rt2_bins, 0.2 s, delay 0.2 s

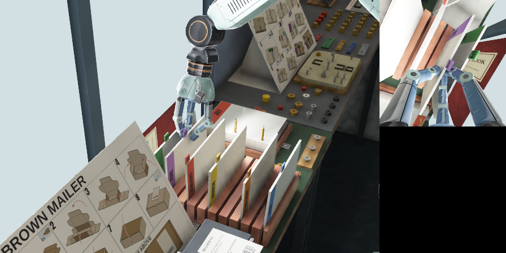R 463 335 149, -8 33 -94, 97 26 0, 5, tips 0 -14 147, 6 5 148, -9 5 147. Base. Camera -257 1131 894, 55 -62 -56, -74 -67 0

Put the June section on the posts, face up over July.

0 129 127 136 128 128 128 211 128 131 126 125 126 125 131 126 125 128 128 128
